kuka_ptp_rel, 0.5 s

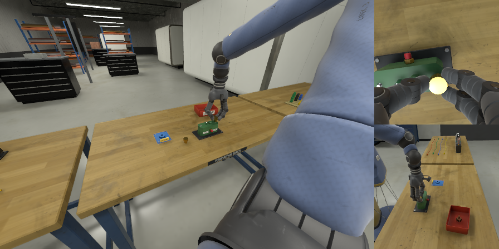R joints 5 138 -25 117 -51 34 -122, 471 -701 102, 0 -1 -100, -53 -85 1, 15, tips 0 -20 176, 15 16 178, -15 18 178. Torso joints 537. Camera 115 -73 476, 59 -62 -52, -73 -69 0

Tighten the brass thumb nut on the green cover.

PTP_REL {A1 2.56, A2 -4.68, A3 2.83, A4 -0.63, A5 -7.38, A6 -1.92, A7 52.42}
GRIP(0.4)
